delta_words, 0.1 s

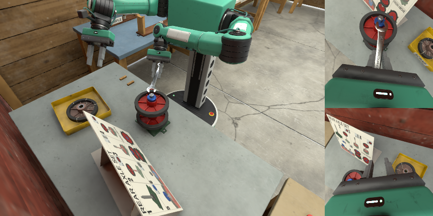R -252 409 613, -16 72 -68, -97 1 24, 33. L -21 563 740, -14 75 -65, -98 1 22, 19. Base. Camera 764, 1 73 68, 100 -2 0

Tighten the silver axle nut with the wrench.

R right 0 L down 3 near 4 tipaway 0 close 19 B500500500
